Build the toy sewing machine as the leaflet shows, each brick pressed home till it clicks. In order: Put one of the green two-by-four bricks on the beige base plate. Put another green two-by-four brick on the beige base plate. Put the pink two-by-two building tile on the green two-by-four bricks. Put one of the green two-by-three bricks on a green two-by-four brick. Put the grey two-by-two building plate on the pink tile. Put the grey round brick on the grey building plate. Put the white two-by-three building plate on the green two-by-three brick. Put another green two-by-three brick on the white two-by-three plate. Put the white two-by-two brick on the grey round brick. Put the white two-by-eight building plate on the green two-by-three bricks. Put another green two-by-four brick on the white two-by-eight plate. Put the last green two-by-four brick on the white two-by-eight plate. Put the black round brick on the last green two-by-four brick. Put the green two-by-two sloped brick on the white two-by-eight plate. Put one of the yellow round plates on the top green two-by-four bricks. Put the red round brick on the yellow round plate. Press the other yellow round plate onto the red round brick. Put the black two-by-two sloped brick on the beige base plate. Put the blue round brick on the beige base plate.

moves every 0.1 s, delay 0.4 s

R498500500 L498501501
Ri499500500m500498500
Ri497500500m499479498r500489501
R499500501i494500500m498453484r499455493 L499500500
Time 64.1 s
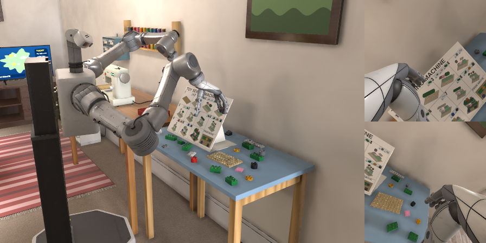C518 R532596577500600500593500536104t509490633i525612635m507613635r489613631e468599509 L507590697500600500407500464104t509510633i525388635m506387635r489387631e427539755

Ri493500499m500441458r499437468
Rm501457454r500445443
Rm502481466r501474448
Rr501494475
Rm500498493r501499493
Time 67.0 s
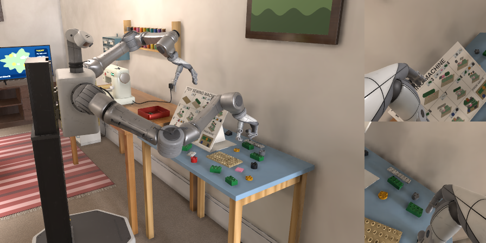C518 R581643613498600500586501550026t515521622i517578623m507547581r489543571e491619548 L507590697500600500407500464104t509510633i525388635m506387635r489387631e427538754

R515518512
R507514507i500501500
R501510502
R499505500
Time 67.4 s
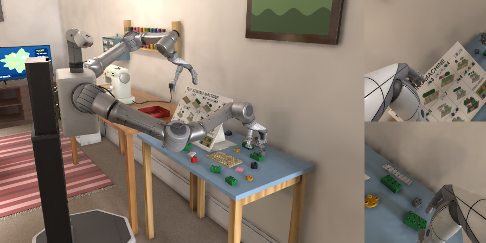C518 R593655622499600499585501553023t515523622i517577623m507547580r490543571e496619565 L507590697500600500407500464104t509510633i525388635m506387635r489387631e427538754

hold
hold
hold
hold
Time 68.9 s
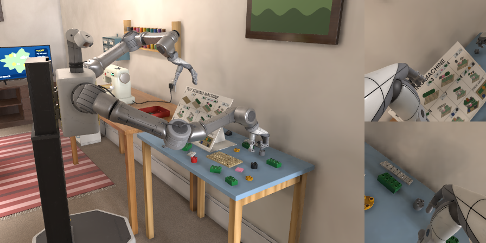C518 R596660625500600500584500554025t515522622i517579623m507547580r489543571e497620570 L507590697500600500407500464104t509510633i525388635m506387635r489387631e427538755

R470493489
R475494491
R482496494
R488497496
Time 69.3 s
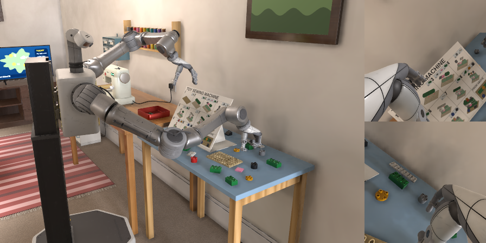C518 R585657620501600500584499554028t515520622i517582623m507547580r489543571e492625557 L507590697500600500407500464104t509510633i525388635m506387635r489387631e427538755

hold
R497500500
hold
hold
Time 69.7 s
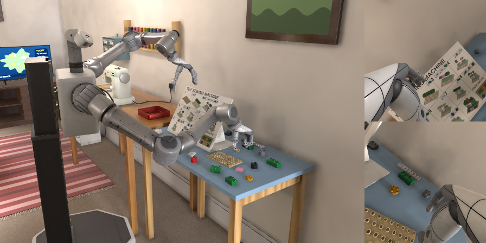C518 R575655616501600500584499554028t515520622i517582623m507547580r489543571e487628548 L507590697500600500407500464104t509510633i525388635m506387635r489387631e427539755

hold
R498496500e502493501 L498497501e501497500
R499490500e502486501 L498490501e501490500
R499482500e502479502 L498482501e501482499
R498476500e502476502 L498477500e501477499
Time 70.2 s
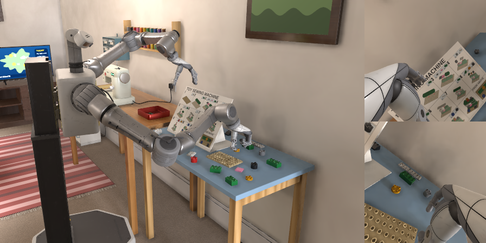C518 R573654616500600500584500554028t515520622i517582623m507547580r489543571e487628547 L507590697500600500407500464104t509510633i525388635m506387635r489387631e427539754

R498471500e503473502 L499472500e500475498
R499474501e503474503 L499474500e501477499
R499476501e503475503 L499476501e501478499
R499478501e502476503 L498479501e501479500
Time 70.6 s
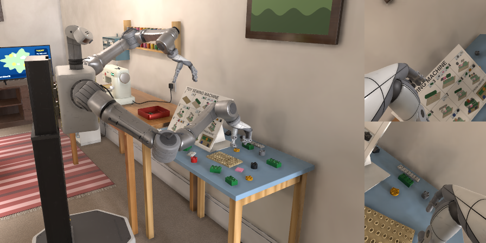C518 R573650616500600500584500554028t515520622i517582623m507547580r489543571e487623547 L507586697500600500407500464104t509510633i525388635m506387635r489387631e427535755

R499477500e502476502 L498478501e501478499
R499478500e502476503 L498479500e501478499
R499478500e502476503 L499479500e501478499
R499479500e502476503 L499479501e501479499
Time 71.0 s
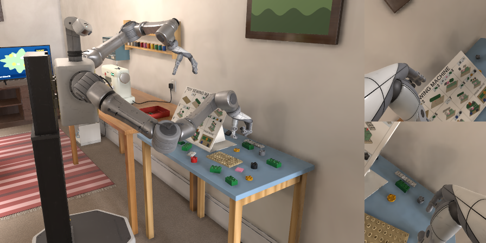C518 R573638616500600500584500554028t515520622i517582623m507547580r489543571e487613547 L507574697500600500407500464104t509510633i525388635m506387635r489387631e427525754

R499479501e502477503 L499480501e501480500
R498481501e501478503 L498482501e501480500
R498486501e500481503 L498487500e502482500
R498493500 L498493501
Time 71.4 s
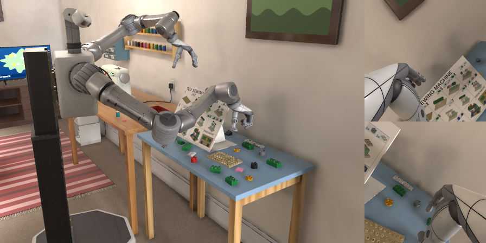C518 R573629616500600500584500554028t515520622i517582623m507547580r489543571e487604547 L507565697500600500407500464104t509510633i525388635m506387635r489387631e426515754

R499499500
hold
hold
L498500500
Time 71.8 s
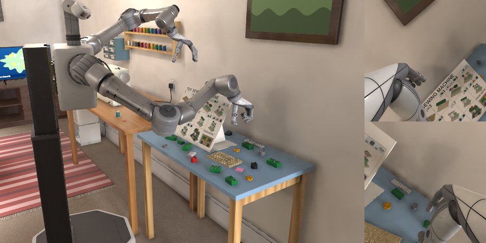C518 R573622616500600500584500554028t515520622i517582623m507547580r489543571e487596547 L507558697500600500407500464104t509510633i525388635m506387635r489387631e427507754

hold
B501495502
B504485507
B507472513
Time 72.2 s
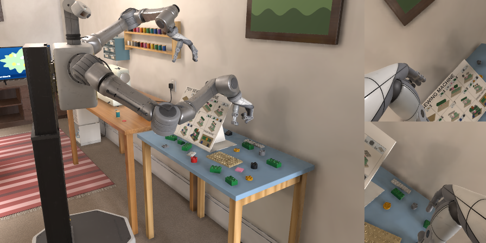C518 R573622616500600500584500554028t515520622i517582623m507547580r489543571e487595547 L508558697500600500407500464104t509510633i525388635m506387635r489387631e427507755

B510460518
B512450523
B514442526
B515437529
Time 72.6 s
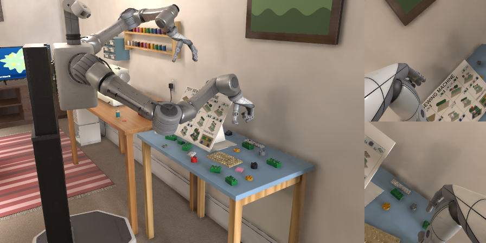C518 R575622616501600499584500555028t515520622i517582623m507547580r489543571e488595546 L508558697500600500407500463104t509510633i525388635m506387635r489387631e427507753

B516434530
B517434531
B517436530
B515440528
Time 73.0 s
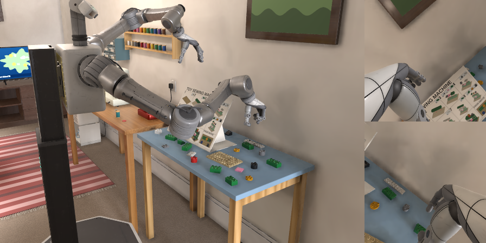C518 R589622611500600500580500560028t515520622i517582623m507547580r489543571e505595537 L517558687500600500410500457104t509510633i525388635m506387635r489387631e431507741

B513447524
B510455520
B508466515
B505478510
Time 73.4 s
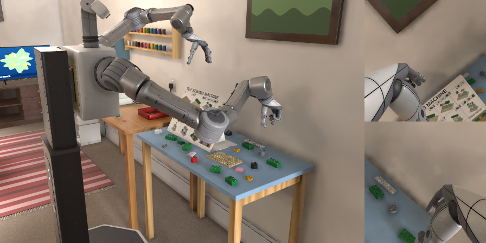C518 R604622609500600500575500566028t515520622i517582623m507547580r489543571e529595527 L526558679500600500414500450104t509510633i525388635m506387635r489387631e437507723

hold
hold
hold
hold
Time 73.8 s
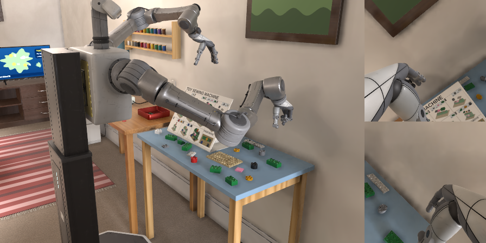C518 R617622607500600500571500571028t515520622i517582623m507547580r489543571e546595521 L535558672500600500417500444104t509510633i525388635m506387635r489387631e443507712

hold
hold
hold
hold
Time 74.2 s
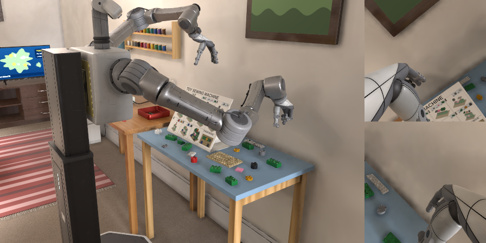C518 R617622608501600500570500571028t515520622i517582623m507547580r489543571e548595521 L535558673500600500417500444104t509510633i525388635m506387635r489387631e443507711

hold
R497507500500501500500
R497516499500503500500
R496529499500505500500
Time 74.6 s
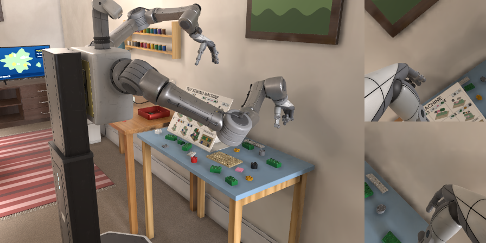C518 R618622607500600500570500571028t515520622i517582623m507547580r489543571e548595521 L536558672499600500417500444104t509510633i525388635m506387635r489387631e444507710

R495537500500506500500
R493546500500507500500
R493548500500508499500
R493547499500508499500
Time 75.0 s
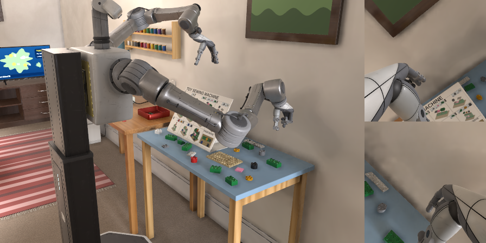C518 R617626607500600500572500569028t515520622i517582623m507547580r489543571e547597521 L535558672500600500417500444104t509510633i525388635m506387635r489387631e444506710

R493542499500507499500
R494535499500506500500
R496527500500505500500
R497520500
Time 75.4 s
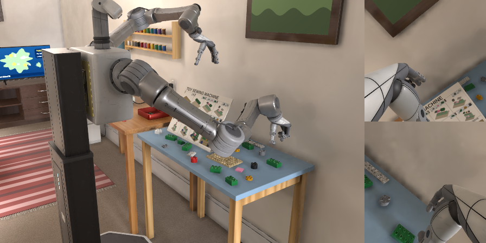C518 R615645607500600500579500561028t515520622i517582623m507547580r489543571e542606521 L535558672500600500417500444104t509510633i525388635m506387635r489387631e444506710

R498513500500501499500
R499506500
R499502500
hold
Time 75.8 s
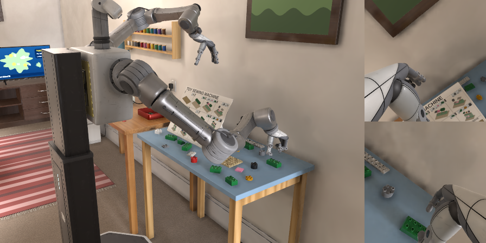C518 R613658607500600500584500555028t515520622i517582623m507547580r489543571e537614523 L535558672500600500417500444104t509510633i525388635m506387635r489387631e444506710

hold
R499508500
R499517500500501500500
R499523500
R499523499
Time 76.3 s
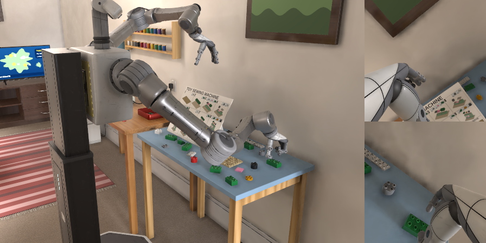C518 R613661606500600500584500555028t515520622i517582623m507547580r489543571e535616524 L535558672500600500417500444104t509510633i525388635m506387635r489387631e444506710

R499519500
R499513500
R499506500
Ri499501501
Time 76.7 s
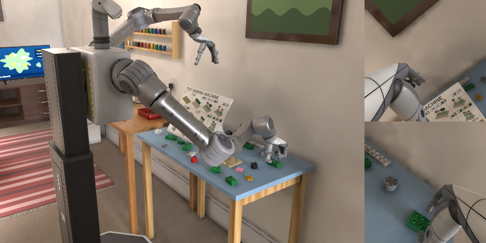C518 R613667606500600500584500554028t515520622i517582623m507547580r489543571e534617525 L535558672500600500417500444104t509510633i525388635m506387635r489387631e444507710

Ri499501501
hold
R498504499t500502501i500500501
R498499499t500505501i500496501
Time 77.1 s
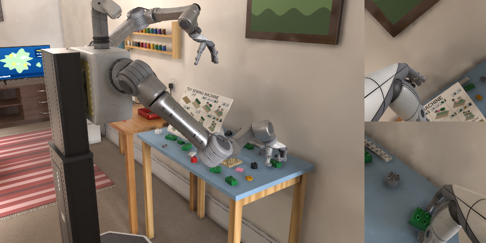C518 R613671606501600500584499554028t515520621i517581623m507547580r489543571e533619526 L535558672500600500417500444104t509510633i525388635m506387635r489387631e444506710

R498494499
R499493500t501504500
R499495500t501505500i501495500
Ri501495500
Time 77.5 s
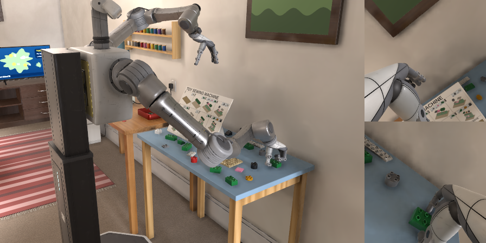C518 R613671607501600500584499554028t515520622i517581623m507547580r489543571e533619526 L535558672500600500417500444104t509510633i525388635m506387635r489387631e444507710

Rt501505500i501495500
Rt501505500i500495500
Rt500504499i500496499
Rt501513496i502487495m500500497r500500497
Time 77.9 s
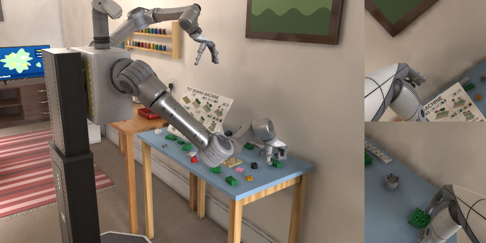C518 R613669606500600500584500554019t516526622i517575624m507547580r489543571e533618526 L535558672500600500417500444104t509510633i525388635m506387635r489387631e444507710

Rt502521493i504480490
R499499500t502522492i504478489m500500496r500500497
R499493500t502523492i504477489m500500497r500500497
R498487500t502523492i504478490m500500497r500500497
R492487503t502523492m500500497r500500497
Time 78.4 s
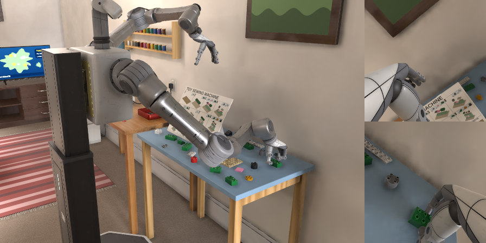C518 R613669606500600500584500554015t516529622i518572624m507547580r489543571e533618526 L535558672500600500417500444104t509510633i525388635m506387635r489387631e444506710

R483492506500499500500t502523492m500500497r500501497
R470496511500498500500t502523492m500500497r500501497e496504496
R459496516500498500500t502523492m500500497r500501497
R450497519500498501500t502523492m500500497r500501497
